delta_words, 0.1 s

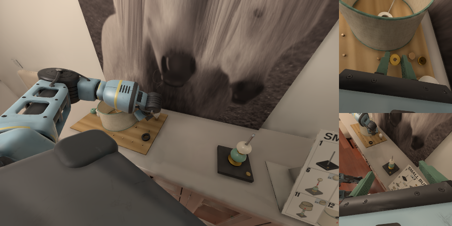R 415 39 22, -40 56 73, 71 -31 63, 110. L -168 445 481, -48 77 42, 64 -1 77, 28. Base. Head 35 41. Camera 507, 0 65 76, 100 0 0

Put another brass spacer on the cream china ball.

R right 0 L right 32 up 35 near 18 cw 9 close 28 B500500500
